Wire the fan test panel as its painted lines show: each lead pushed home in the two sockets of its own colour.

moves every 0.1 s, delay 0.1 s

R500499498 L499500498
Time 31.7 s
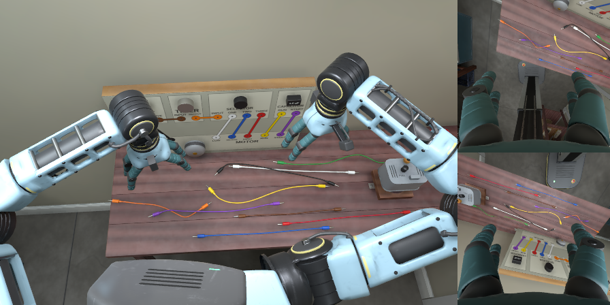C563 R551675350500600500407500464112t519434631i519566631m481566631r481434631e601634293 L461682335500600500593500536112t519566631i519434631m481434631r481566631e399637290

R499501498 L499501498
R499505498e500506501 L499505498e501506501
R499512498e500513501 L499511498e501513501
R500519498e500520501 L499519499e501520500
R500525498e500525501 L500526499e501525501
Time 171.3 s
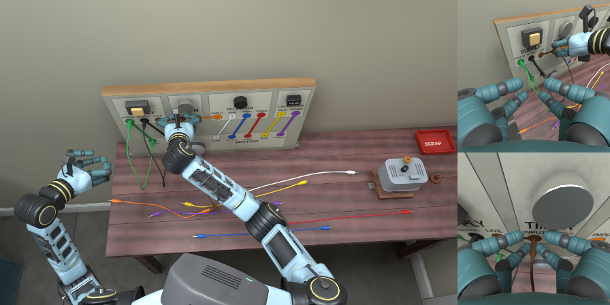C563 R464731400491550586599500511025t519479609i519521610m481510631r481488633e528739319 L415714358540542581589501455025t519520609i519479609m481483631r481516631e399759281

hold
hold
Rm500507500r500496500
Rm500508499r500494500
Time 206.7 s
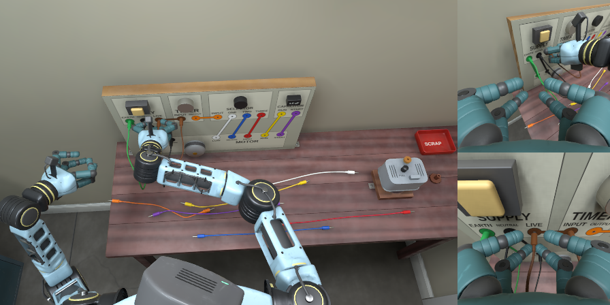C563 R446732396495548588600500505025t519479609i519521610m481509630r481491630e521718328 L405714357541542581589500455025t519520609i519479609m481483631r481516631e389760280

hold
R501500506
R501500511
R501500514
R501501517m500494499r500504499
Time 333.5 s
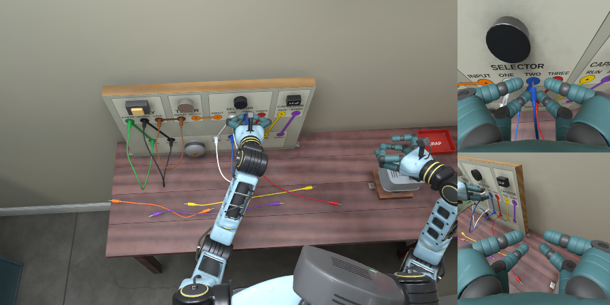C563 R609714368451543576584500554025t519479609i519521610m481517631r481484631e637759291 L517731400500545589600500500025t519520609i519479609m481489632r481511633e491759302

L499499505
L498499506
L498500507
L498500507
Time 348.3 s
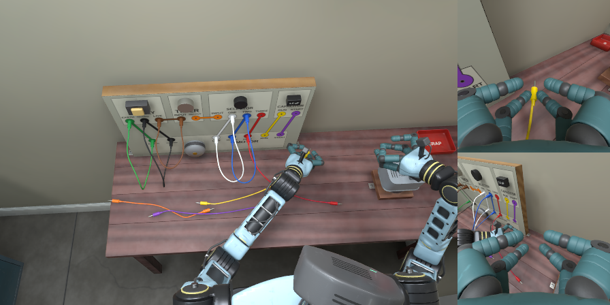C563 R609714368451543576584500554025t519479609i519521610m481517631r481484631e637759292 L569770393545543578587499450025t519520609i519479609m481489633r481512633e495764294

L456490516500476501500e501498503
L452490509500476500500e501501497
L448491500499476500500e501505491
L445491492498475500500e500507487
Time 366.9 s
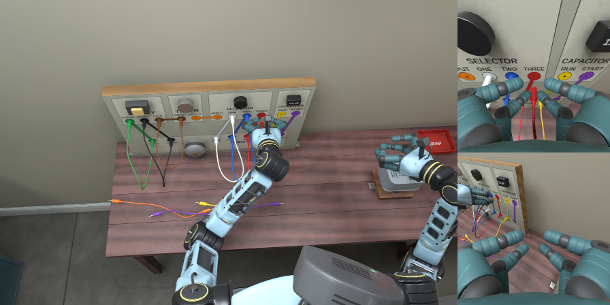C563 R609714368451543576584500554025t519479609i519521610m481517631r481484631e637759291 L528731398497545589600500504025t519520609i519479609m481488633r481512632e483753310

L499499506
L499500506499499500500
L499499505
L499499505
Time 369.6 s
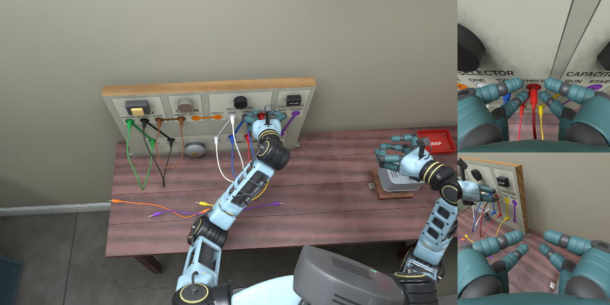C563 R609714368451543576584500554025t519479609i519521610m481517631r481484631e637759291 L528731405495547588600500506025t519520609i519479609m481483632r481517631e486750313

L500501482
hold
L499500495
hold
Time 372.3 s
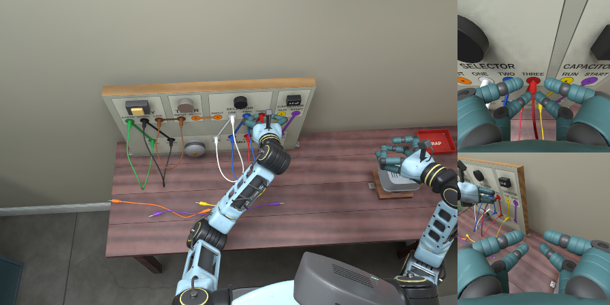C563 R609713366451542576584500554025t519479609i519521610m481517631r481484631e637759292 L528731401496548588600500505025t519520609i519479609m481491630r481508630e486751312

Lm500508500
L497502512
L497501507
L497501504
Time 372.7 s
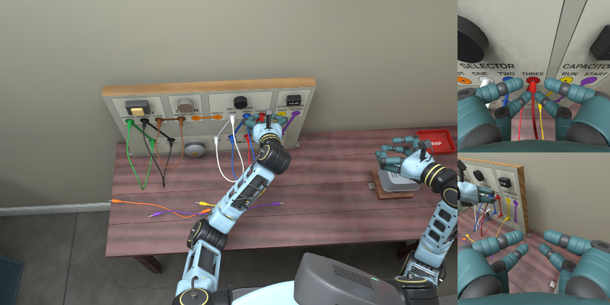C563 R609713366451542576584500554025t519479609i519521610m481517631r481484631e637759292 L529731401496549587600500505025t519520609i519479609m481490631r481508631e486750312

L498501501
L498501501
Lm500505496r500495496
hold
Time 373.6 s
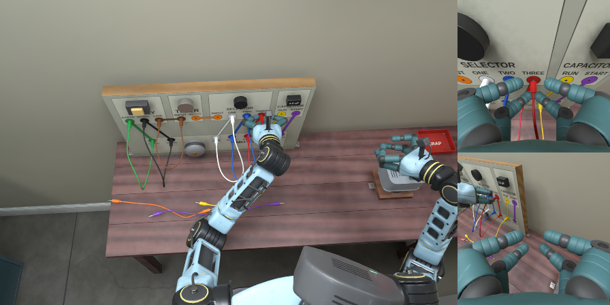C563 R609714368451543576584500554025t519479609i519521610m481517631r481484631e637759292 L528732401496547588600500505025t519520609i519479609m481491630r481508630e485752311

L498500510
L497500514
L497501517m500508498r500494499
L497501518m500511497r500492499
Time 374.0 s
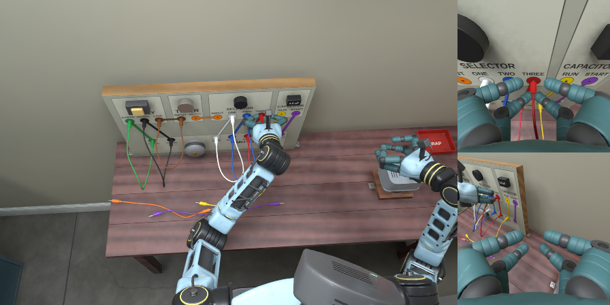C563 R609714367451542576584500554025t519479609i519521610m481517631r481484631e637759292 L528732401496548588600500505025t519520609i519479609m481491630r481508629e486751312

L497501518m500510498r500493501
hold
Lm500510498
Lr500491498
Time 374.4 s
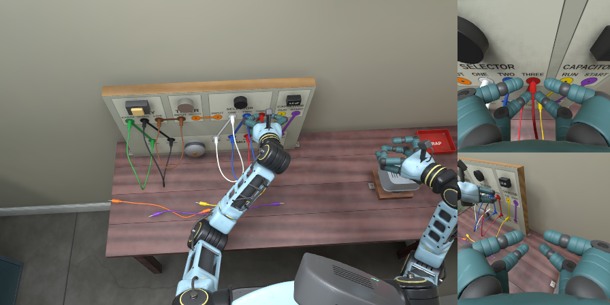C563 R609713366451542576584500554025t519479609i519521610m481517631r481484631e637759292 L529731401496548587600500505025t519520609i519479609m481490631r481508631e486750312

hold
L496502513
L497502507
L497502503
L497501500e495502498
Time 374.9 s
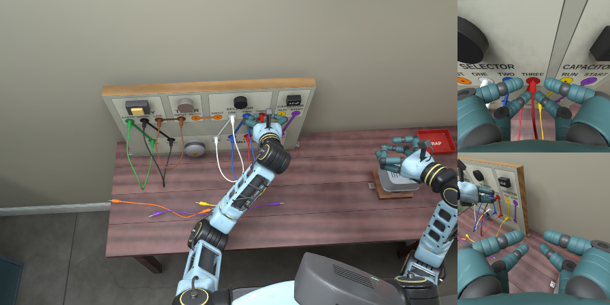C563 R610714367451542576584500554025t519479609i519521610m481517631r481484631e637758292 L529731401496549587600500505025t519520609i519479609m481489631r481508631e486751312

L497501500
Lm500510495r500494496
L498500501m500512494
Lm500514494
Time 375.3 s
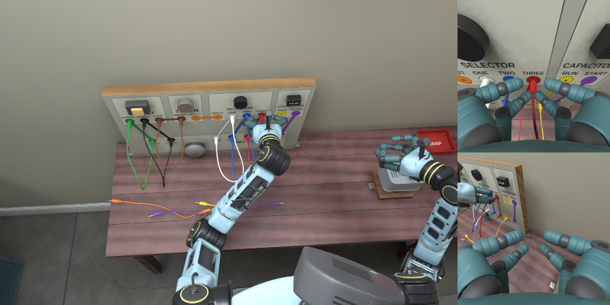C563 R609714368451543576584500554025t519479609i519521610m481517631r481484631e637759292 L528732401496548588600500505025t519520609i519479609m481490632r481508631e485751312

Lm500515492r500490494
Lm500515493r500485493
Lm500515492
L499500504
L498500509
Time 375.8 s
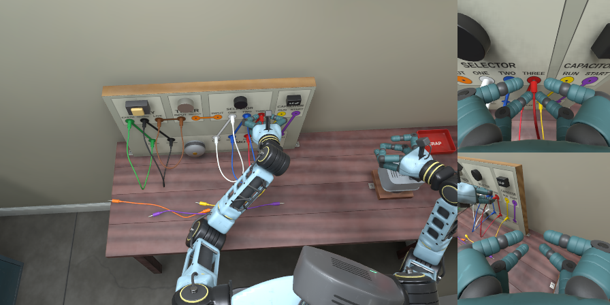C563 R609714368451543576584500554025t519479609i519521610m481517631r481484631e637759292 L528732401496547588600500505025t519520609i519479609m481492630r481509630e485752311

L498500514
L497501517m500505498r500494498
L497501518m500509497r500490498
L497502518m500511497
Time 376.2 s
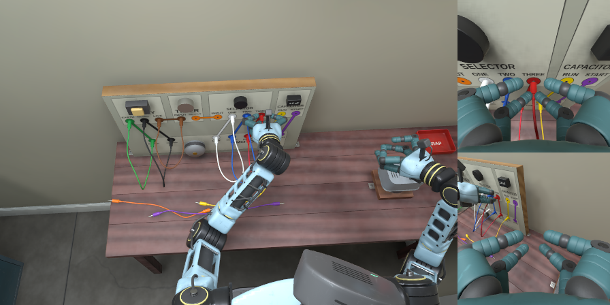C563 R609714367451542576584500554025t519479609i519521610m481517631r481484631e637759292 L528731401496548588600500505025t519520609i519479609m481491630r481509630e485751312

L497502518m500510498r500492499
Lr500491499
Lm500510498
hold
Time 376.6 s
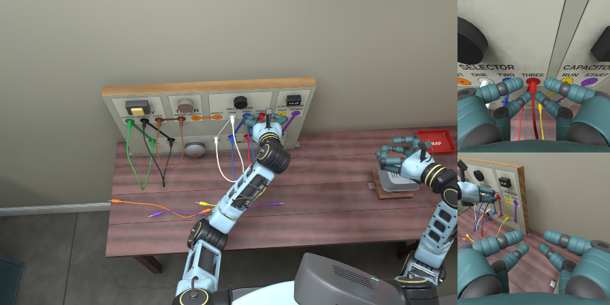C563 R609713366451542576584500554025t519479609i519521610m481517631r481484631e637758292 L529731401496549587600500505025t519520609i519479609m481490630r481508630e486750312

L496502514
L496502508
L497502503
L497501499
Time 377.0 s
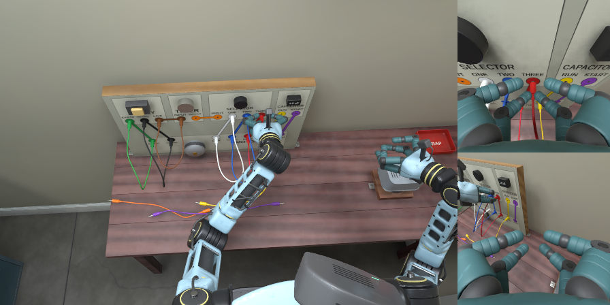C563 R610714367451542576584500554025t519479609i519521610m481517631r481484631e637758292 L529731401496548587600500505025t519520609i519479609m481490631r481508631e486750312

L498501499
Lm500510495r500494496
L498500500m500513494
Lm500515493
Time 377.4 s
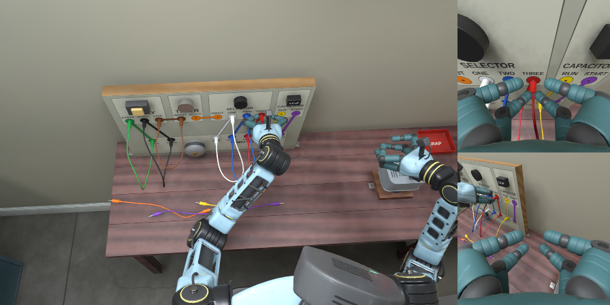C563 R609714368451543576584500554025t519479609i519521610m481517631r481484631e637759292 L528732401496547588600500505025t519520609i519479609m481490631r481509631e486752311

Lm500515493r500490495
Lm500515492r500486493
L499500500m500515492r500485492
L499500504
L498500509
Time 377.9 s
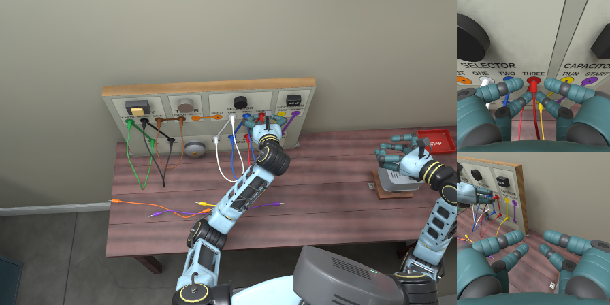C563 R609714368451543576584500554025t519479609i519521610m481517631r481484631e637759292 L528732401496547588600500505025t519520609i519479609m481492630r481509630e485752311

L498500512
L498501516m500506498r500492498e499493507
L497502517m500510497r500491499
L497502518r500492500
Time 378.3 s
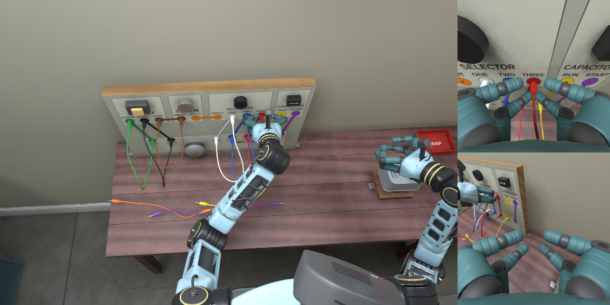C563 R609714367451542576584500554025t519479609i519521610m481517631r481484631e637759292 L528731401496548588600500505025t519520609i519479609m481491630r481509629e486751312

L497502519r500493500
Lm500510498r500492500
L496503520r500491499
hold
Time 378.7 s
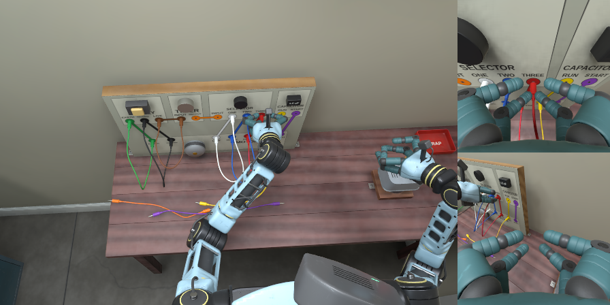C563 R609713366451542576584500554025t519479609i519521610m481517631r481484631e637759292 L529731401496549587600500505025t519520609i519479609m481490630r481509631e486750313

hold
hold
hold
L496504519
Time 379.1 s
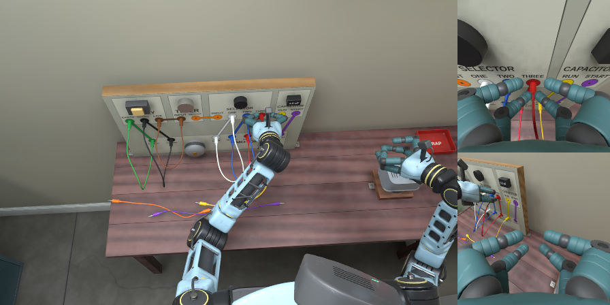C563 R610713366451542576584500554025t519479609i519521610m481517631r481484631e637759292 L529731403496549587600500505025t519520609i519479609m481489631r481509631e486750313

hold
Lm500510495r500494496
L498505506m500514493r500493496
Lm500515493r500492496
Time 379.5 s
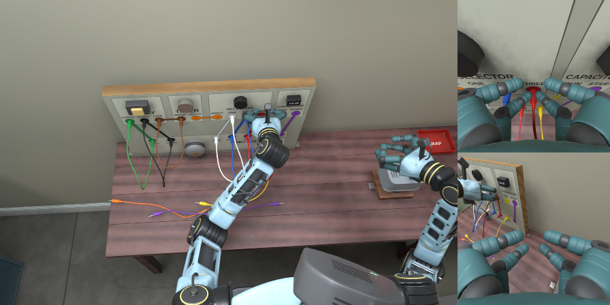C563 R609714367451542576584500554025t519479609i519521610m481517631r481484631e637759292 L528731406496547588600500505025t519520609i519479609m481490631r481510632e486749314

Lm500515493r500487494
Lr500485493
hold
hold
L499504497
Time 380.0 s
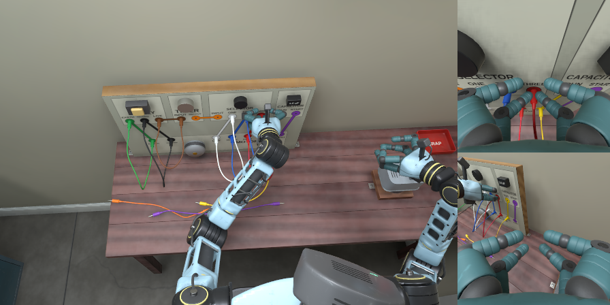C563 R609714367451542576584500554025t519479609i519521610m481517631r481484631e637759292 L528731406496547588600500505025t519520609i519479609m481491630r481510631e486749314

L499503490
L500503485
L500502483
L500501483
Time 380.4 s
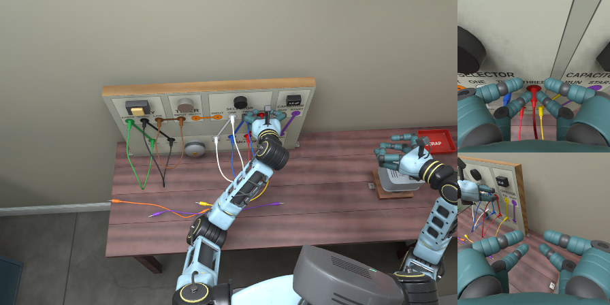C563 R609714369451543576584500554025t519479609i519521610m481517631r481484631e637759292 L528731405496546589600500505025t519520609i519479609m481490631r481511631e485750313

L500501486
hold
Lm500505498
Lm500504499r500488494
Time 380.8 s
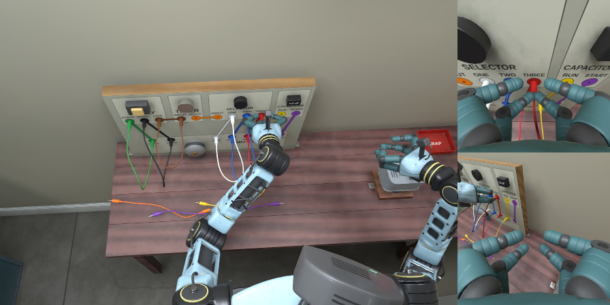C563 R609714368451543576584500554025t519479609i519521610m481517631r481484631e637759292 L528731401496546589600500505025t519520609i519479609m481494629r481507630e485752311

Lm500505498r500487493
Lm500501499r500495497
Lm500493499r500507499
hold
Lm500493499r500507499
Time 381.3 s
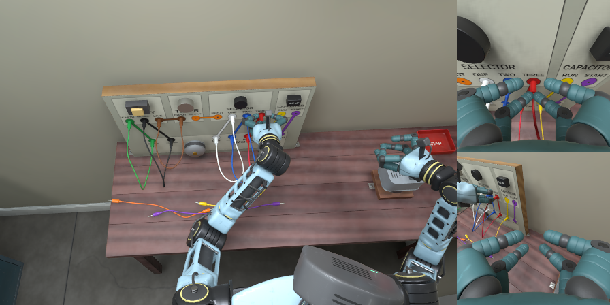C563 R609714368451543576584500554025t519479609i519521610m481517631r481484631e637759292 L528731401496547588600500505025t519520609i519479609m481490629r481509629e485752311

Lm500493500r500509500
Lm500496501r500505502
Lm500498502
Lr500500502
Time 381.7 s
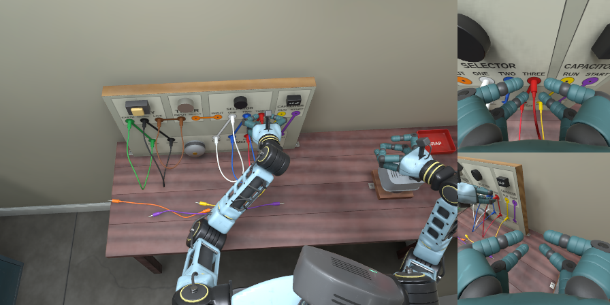C563 R609714368451543576584500554025t519479609i519521610m481517631r481484631e637759292 L528732401496547588600500505025t519520609i519479609m481483630r481517630e485752311

hold
hold
L500489487500501500500
L502478475500503500500
L507469462500508500500e498498501
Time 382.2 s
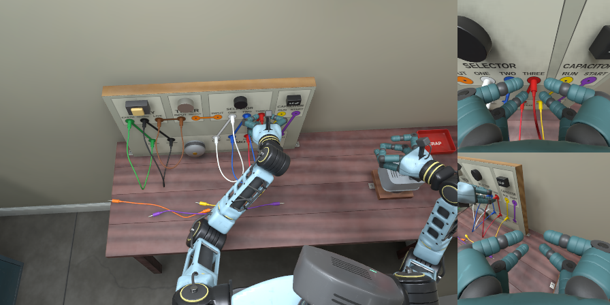C563 R609714368451543576584500554025t519479609i519521610m481517631r481484631e637759292 L528730399496547588600500504025t519520609i519479609m481483631r481517631e485752311

L513468453500513500500e497499500
L520474448501518500500
L527484445501522500500
L533497446501524500500
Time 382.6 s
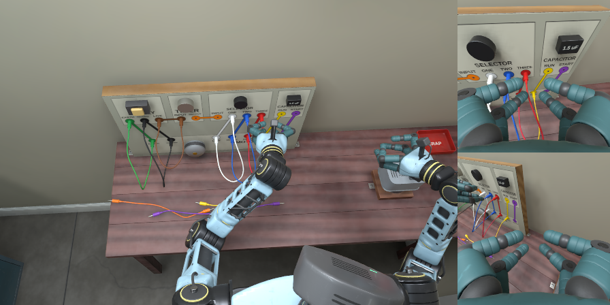C563 R609714368451543576584500555025t519479609i519521610m481517631r481484631e637759291 L533721385509546588599500490025t519520609i519479609m481483631r481517631e484752311

L537508448500525500500
L539519452500525500500e493519479
L539527455500525500500e489519476
L538534458500524500500e485520473
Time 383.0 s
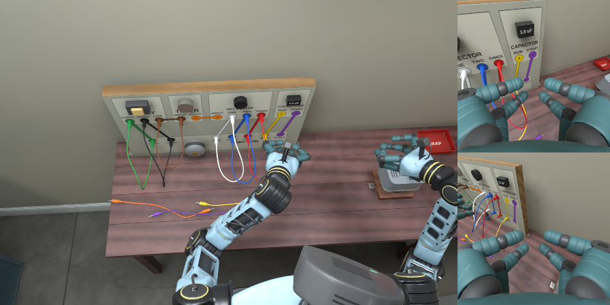C563 R609714368451543576584500555025t519479609i519521610m481517631r481484631e637759292 L547725368534545582592501461025t519520609i519479609m481483631r481517631e483759304

L537539461500524499500e482520471
L535544464500524499500
L533549466500525499500
L529552469500525499500
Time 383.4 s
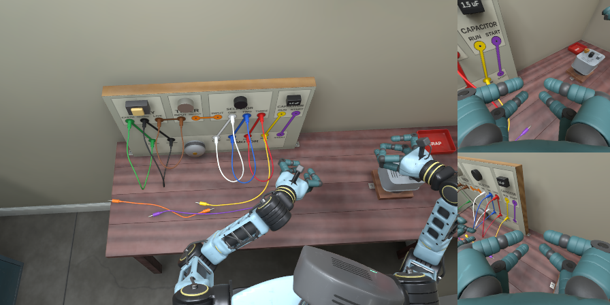C563 R609714368451543576584500555025t519479609i519521610m481517631r481484631e637759292 L558736357552545573581501442025t519520609i519479609m481483631r481517631e479763297

L524556473500525499500
L518560477500526499500e461501480
L511563481500528499500e456493488
L499564487500529499500e449483498
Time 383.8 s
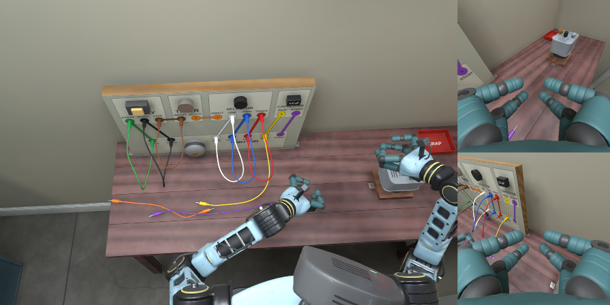C563 R609714368451543576584500555025t519479609i519521610m481517631r481484631e637759292 L566754349570544556562501422025t519520609i519479609m481483631r481517631e470767288

L487562494500529499500
L471557503500528498500
L458550512499526498500
L446540521499522498500e461465515
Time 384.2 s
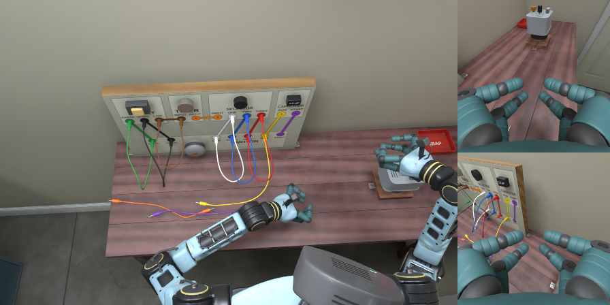C563 R609714368451543576584500554025t519479609i519521610m481517631r481484631e637759291 L564773346585544530533501406025t519520609i519479609m481483631r481517631e454760289

L442530525500519498500
L450520522500515498500
L463514516501511498500
L478509508
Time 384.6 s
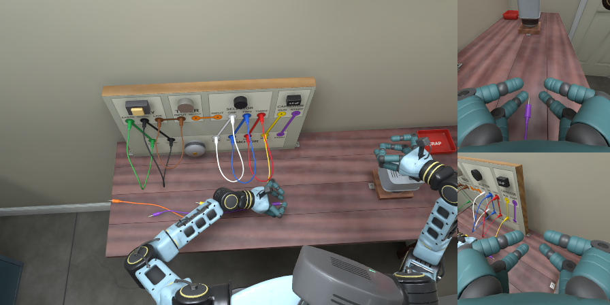C563 R609714368451543576584500554025t519479609i519521610m481517631r481484631e637759292 L547784352589543512513500401025t519520609i519479609m481483631r481517631e444751292

L488506504
L495503501
hold
hold
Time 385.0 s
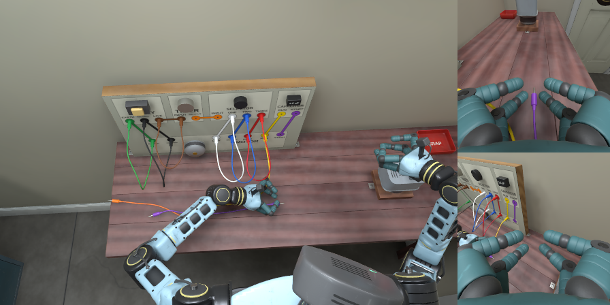C563 R609714368451543576584500554025t519479609i519521610m481517631r481484631e637759292 L543786354590542509509500400025t519520609i519479609m481483631r481517631e444751292

hold
hold
hold
L500500499
L501500499
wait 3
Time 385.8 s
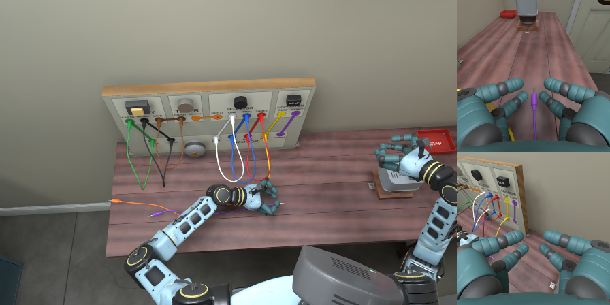C563 R609714368451543576584500554025t519479609i519521610m481517631r481484631e637759292 L543786354590542509510500400025t519520609i519479609m481483631r481517631e444752292

L501503498
L502508497500501500500
L502513497
L501515497
L500514498
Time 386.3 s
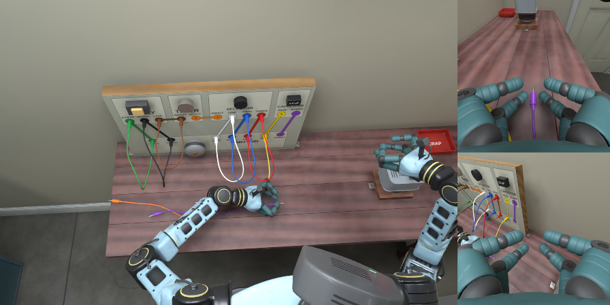C563 R609714368451543576584500554025t519479609i519521610m481517631r481484631e637759292 L544789354590542508509500400025t519520609i519479609m481483631r481517631e445753292

L499511499
hold
hold
L500501499
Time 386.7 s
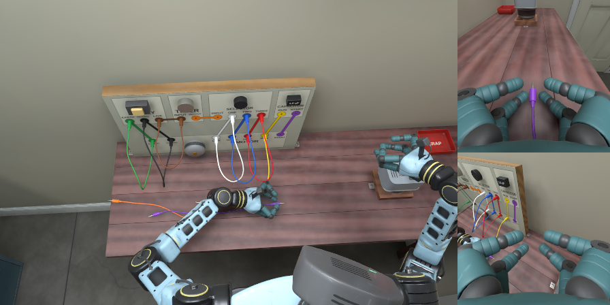C563 R609714368451543576584500554025t519479609i519521610m481517631r481484631e637759292 L544792353590542508509500400025t519520609i519479609m481483631r481517631e446754291

hold
hold
Lm500508500r500492500
Lm500507501r500493501
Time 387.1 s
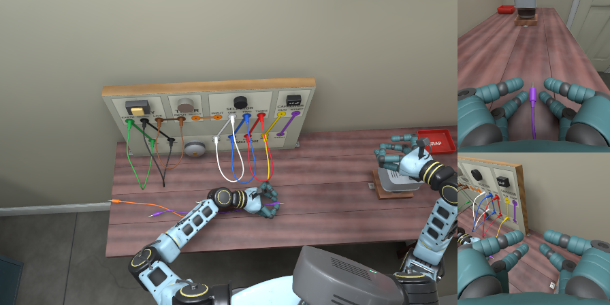C563 R609714368451543576584500554025t519479609i519521610m481517631r481484631e637759292 L544792353590542508509500400025t519520609i519479609m481484631r481516631e446754291

Lm500505501r500495501
Lm499500502r499500502
Lm498499501r499501501
Lm498498501r498502501
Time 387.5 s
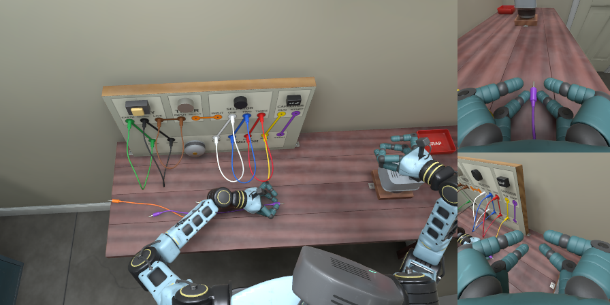C563 R609714368451543576584500554025t519479609i519521610m481517631r481484631e637759292 L544792353590542508509500400025t519520609i519479609m481487633r481512633e446754291

Lm498497501r498503501
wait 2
Lm500509497r500492497
Lr500491496
hold
Lr500493497
Lm499507497
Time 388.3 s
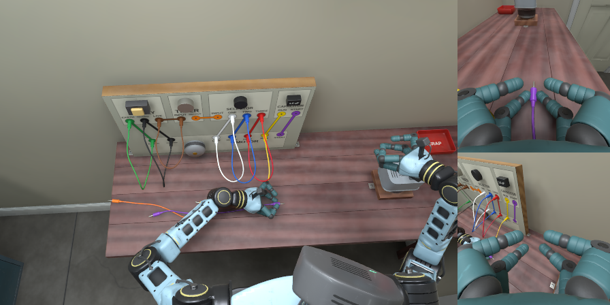C563 R609714368451543576584500554025t519479609i519521610m481517631r481484631e637759292 L544792354590542508509500400025t519520609i519479609m481488633r481511632e446754291

Lm499507497r500494498
Lm499507497
Lm499507498
Lm499507498
Lm499507498
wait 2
Le498495504
L500500499e494489509
Le492484514
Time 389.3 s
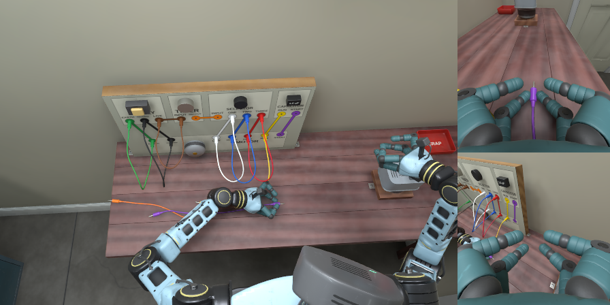C563 R609714368451543576584500554025t519479609i519521610m481517631r481484631e637759292 L544792353590542508509500400025t519520609i519479609m481488632r481512632e446754291

L500500498e491481515
L509494492e493483515
L521487484e497486514
L536481475
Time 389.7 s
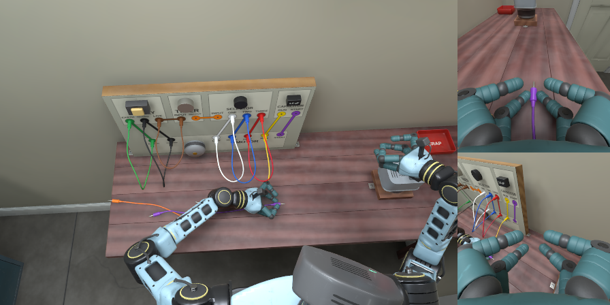C563 R609714368451543576584500554025t519479609i519521610m481517631r481484631e637759291 L545792353590542508509500400025t519520609i519479609m481488632r481512632e443748296

L548478469500500501500
L556478466500499501500
L559478466500498501500
L562479466500496500500
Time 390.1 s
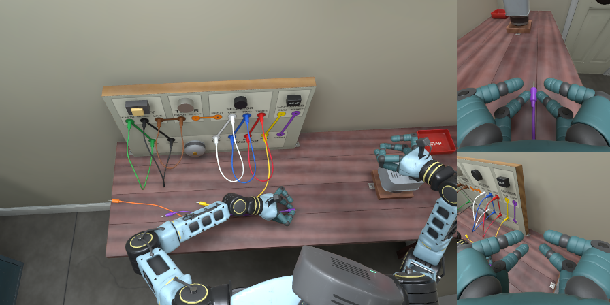C563 R609714368451543576584500554025t519479609i519521610m481517631r481484631e637759292 L558786345590544508509500400025t519520609i519479609m481488632r481512632e445745302

L563479468500494499500
L565478473500490499500
L565477481500486499500
L559478492500480500500
